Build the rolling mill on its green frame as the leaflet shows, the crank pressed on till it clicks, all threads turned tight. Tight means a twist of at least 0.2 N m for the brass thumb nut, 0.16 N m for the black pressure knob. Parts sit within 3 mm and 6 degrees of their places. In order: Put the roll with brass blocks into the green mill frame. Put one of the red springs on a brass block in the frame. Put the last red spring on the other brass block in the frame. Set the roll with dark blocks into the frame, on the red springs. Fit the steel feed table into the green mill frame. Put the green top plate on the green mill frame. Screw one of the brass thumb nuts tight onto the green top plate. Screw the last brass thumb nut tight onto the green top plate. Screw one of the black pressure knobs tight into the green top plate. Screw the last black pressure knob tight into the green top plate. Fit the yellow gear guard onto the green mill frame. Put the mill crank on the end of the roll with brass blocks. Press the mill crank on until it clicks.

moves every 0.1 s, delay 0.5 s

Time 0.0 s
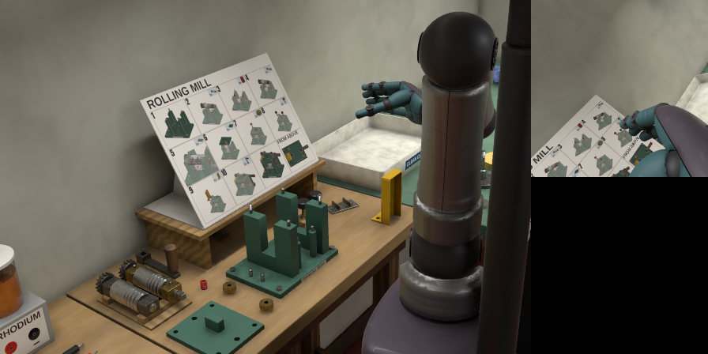C525 R534617574405517525523490597096t515488623i521606624m504606625r487607622l472604602e550565467

hold
R500498500
R500494500e500494500
R500488500e500488501
R501482501e500480502
R501477501e500477500
R500471501e500476497
R500469500e499476495
R500470500e499475496
R500473500e500475499
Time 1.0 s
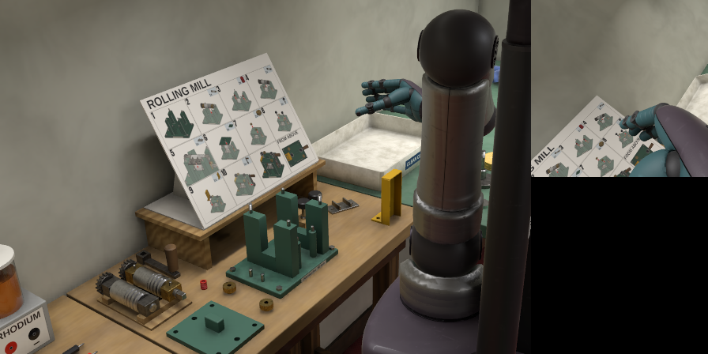C525 R534614574405517525524490597096t515488623i521606624m504606625r487607622l472604602e550561467

R500474500e500474500
R500474500e500474500
R501475500e500474501
R501475500e500474501
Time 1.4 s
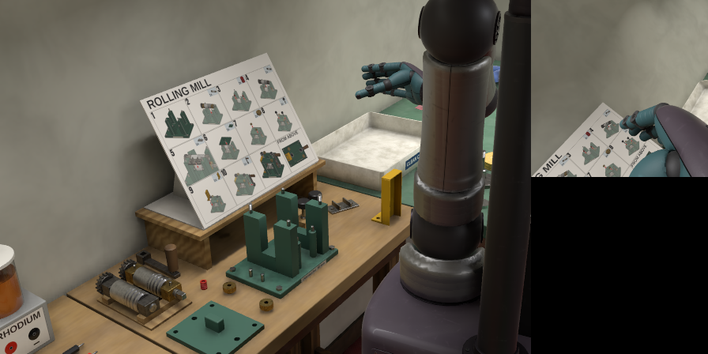C525 R534604574405517525524490597096t515488623i521606624m504606625r487607622l472604602e550553466

R501474501e500474500
R500475501e500474501
R500475500e500474500
R500475500e500474501
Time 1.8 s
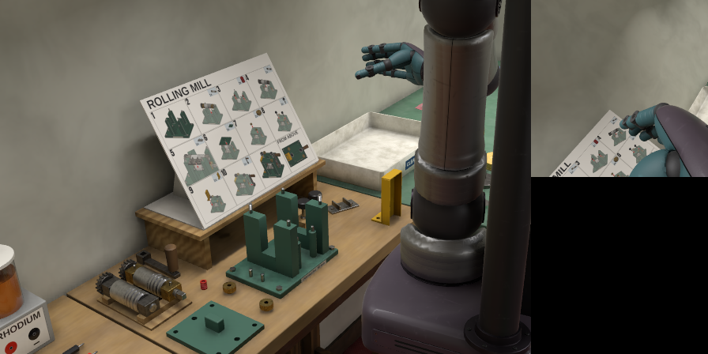C525 R534595574405517525524490597096t515488623i521606624m504606625r487607622l472604602e550544466

R500474500e500474500
R500475500e500474501
R500474501e500474500
R500475501e501474501
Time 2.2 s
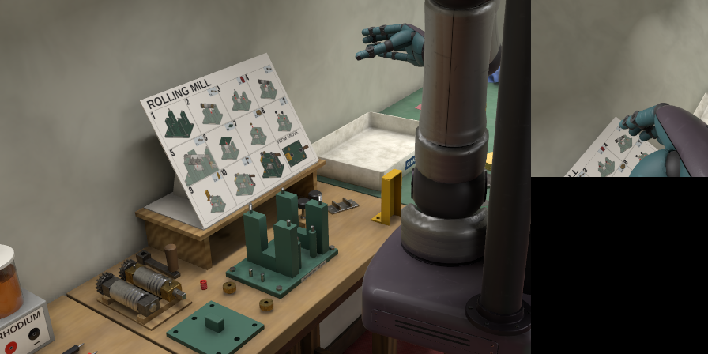C525 R534586574405517525524490597096t515488623i521606624m504606625r487607622l472604602e550535466

R500474501e501474500
R501476500e501474502
R501480500e501473505
R501487500e501479505
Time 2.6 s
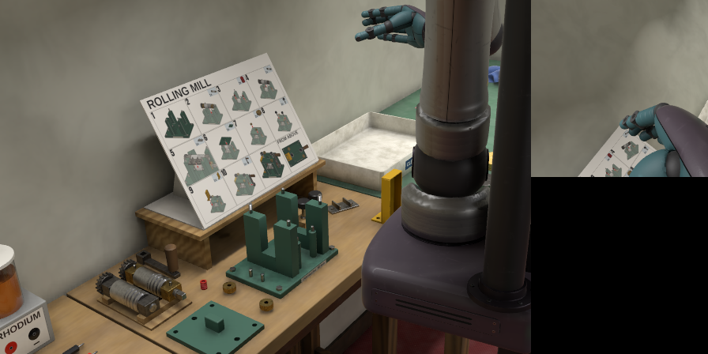C525 R534577574405517525524490597096t515488623i521606624m504606625r487607622l472604602e550526466

Re501488503
hold
hold
hold
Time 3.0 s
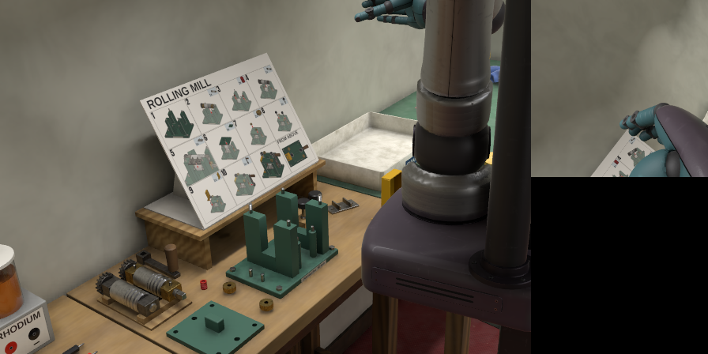C525 R534568574405517525523490597096t515488623i521606624m504606625r487607622l472604602e550517466

hold
R500499501i501500500r500492501l500499501
Ri502500500m501500500r500462496l502480507
Rm502500500r502437471l505448498
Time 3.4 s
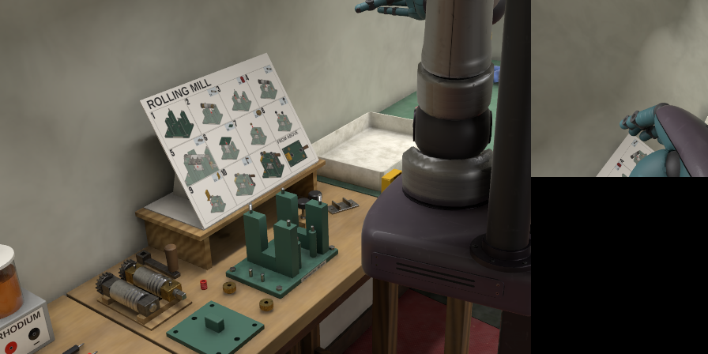C525 R534566574405517525524490597096t515488623i521606624m504606625r487607622l472604602e550514467

Rm502500500r502447450l507438471
Ri501500500r502474451l505459452
Rr501495473l502486462
Rl500500482
hold
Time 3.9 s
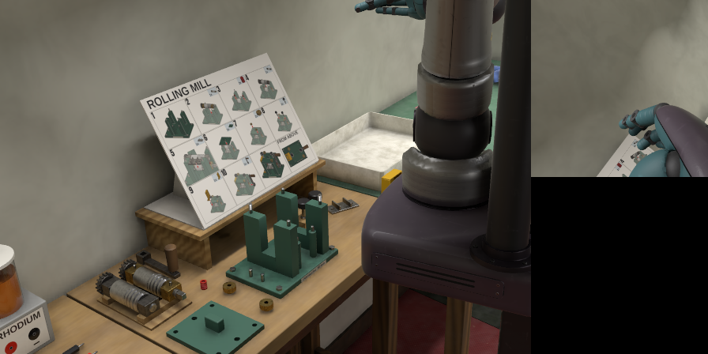C525 R534566574405517525524490597096t515488623i523605624m505606625r487566616l474580609e550514467

R498500502498498501500t500511501i500485501m500488500r500501498
R492502504495495501500t500512501
R483506509489491502500t500514501i500487500m500488500
R474511513483486503500t500512500i500490500m500488500
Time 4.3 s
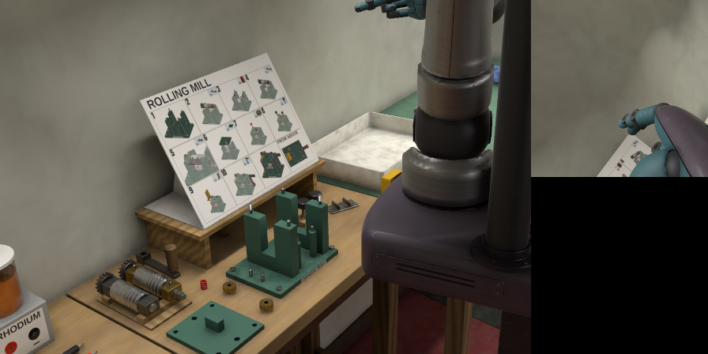C525 R534566574405517525524490597096t515488623i524605624m506606625r490540568l478538562e550514467

R463517516477481504500t500513500i500488500m500488500
R453524518470478502500t500512500i500490500m500488500
R445531516466477499500t500504500i500495500m500495500
R440537512464478495500t500503500i500498500m500495500
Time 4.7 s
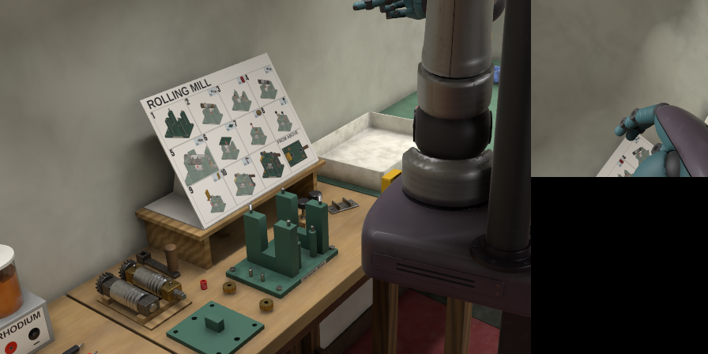C525 R532567575403517519519496598077t515500624i524590625m506594625r490540566l478538560e551513470

R440541505464480491500t500499500m500499500
R441544499466482487500t500507499i500496499m500496499r500500499l501501498
R443546493469485483500t500502500i500499500m500499500r500499500l501501499
R445548488472487481500t500507499i500497499m500496499r500500499
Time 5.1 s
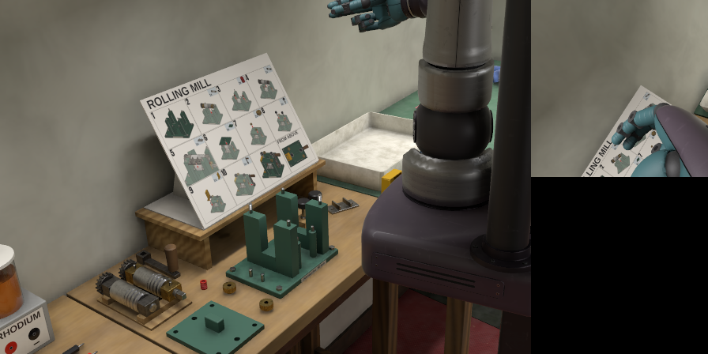C525 R516574579402516489494529596051t515513624i524578625m506581625r490541566l478538560e555511486

R447549483475489479500t500499500i500502500m501500500r500500501l500500501
R450550479479491477500
R452550476482493475500m500501501
R454550474485494473500
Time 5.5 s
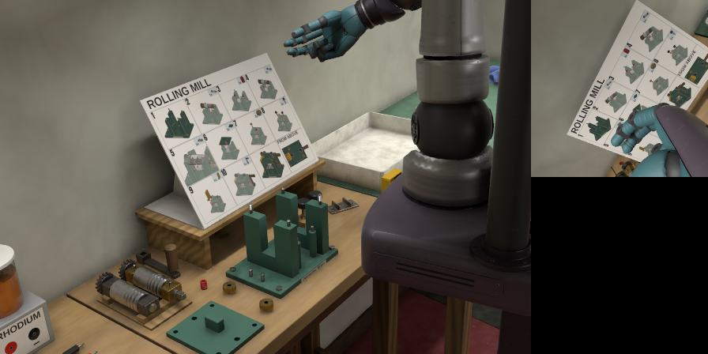C525 R496589578410519460481566572045t515517624i524576625m506578625r490540565l479539559e554513505

R455551472488495472500
R456551470492495471500
R457551469495496471500
R458551469499496470500
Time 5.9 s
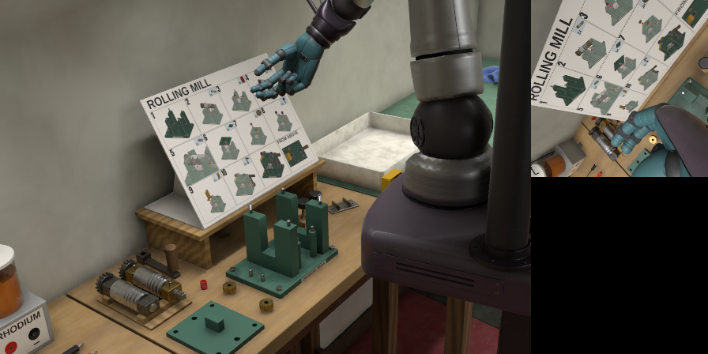C525 R478607571423528443495587549046t515516624i524577625m507578625r490540566l479539560e546517518

R458551470503497470500
R457552470507497470500
R456552472511498471500
R454552474516498471500
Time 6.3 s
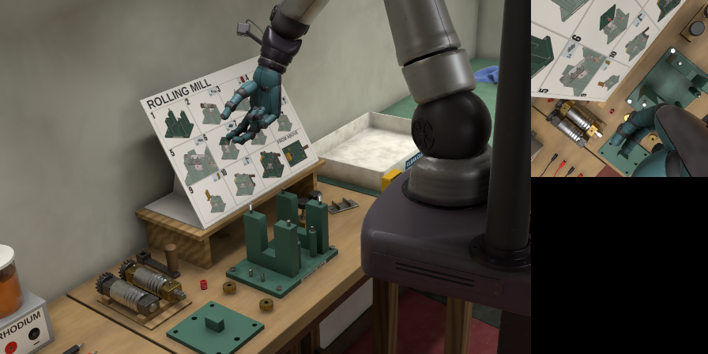C525 R463626561440545434523589540046t515516624i524578625m506577626r490540566l479539560e530524525

R452551479521497473500
R449549484525496476500
R451544490526496481500
R456537495525496487500
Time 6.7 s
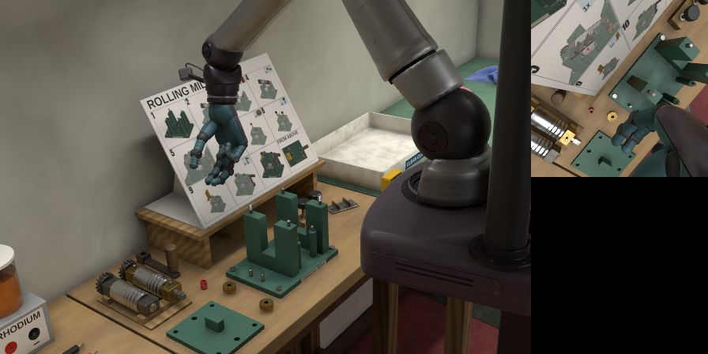C525 R449645550463567436551573546046t515516624i524578625m506577626r490540566l479539560e507534522

R465527500521496492500
R475518502516497495500
R485511503510498497500
R494505502505499499500
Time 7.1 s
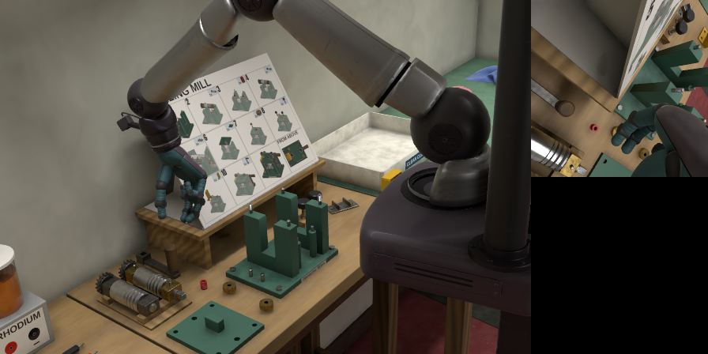C525 R432664545489589456566540564046t515516624i524578625m506577626r490540566l479539560e483554509

hold
hold
hold
hold
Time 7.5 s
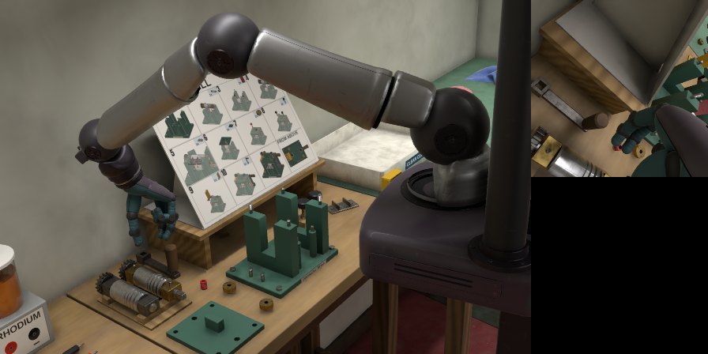C525 R422672546498597476565519573046t515516624i524578625m506577626r490540566l479539560e474569501

hold
hold
R502499500
R503499501
hold
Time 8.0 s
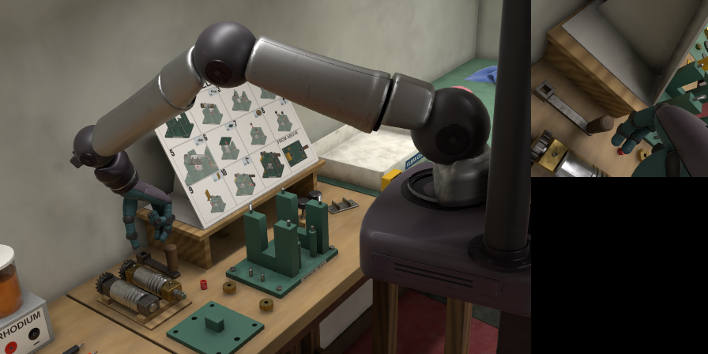C525 R422673546498597478565518574046t515516624i524578625m506577626r490540566l479539560e474570500

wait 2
R501499500
R501500500
R501507499
R500517498
R499527497
R499534496
R499536496
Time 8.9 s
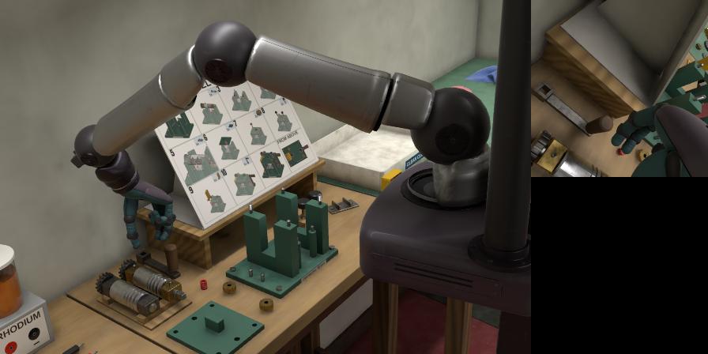C525 R422673546498597478565518574046t515516624i524578625m506577626r490540566l479539560e474569500

R499536496
R499532497
R500528498
R500521498
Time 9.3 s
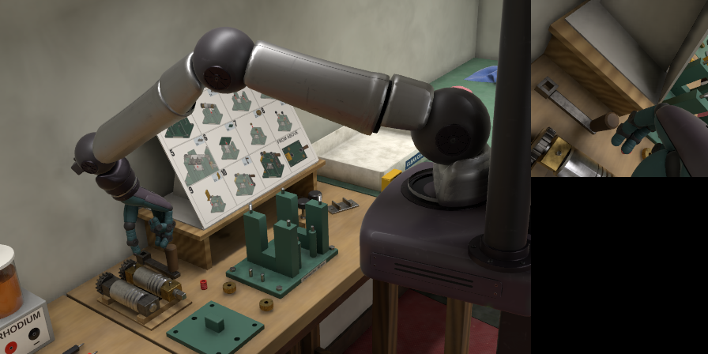C525 R421679545498597478565518574046t515516624i524578625m506577626r490540566l479539560e472575501

R501516499500501500500
R500509499
R501504500
R501500500
